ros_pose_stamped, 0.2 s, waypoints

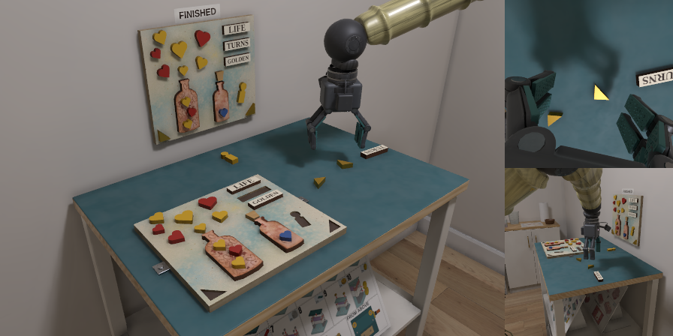R 650 -179 63, 1 0 -100, -68 -73 -1, 98. Base. Camera 157 582 477, 63 -62 -47, -71 -70 -2
pose: {position: {x: 0.6500, y: -0.1794, z: 0.0631}, orientation: {x: -0.930, y: 0.368, z: -0.002, w: 0.003}}
gripper: {position: 0.0979}
base: {forward: 0.0000, left: 0.0000, turn_left: 0.000}

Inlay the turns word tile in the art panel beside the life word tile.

pose: {position: {x: 0.6242, y: -0.2670, z: 0.0606}, orientation: {x: -0.978, y: 0.209, z: -0.001, w: -0.001}}
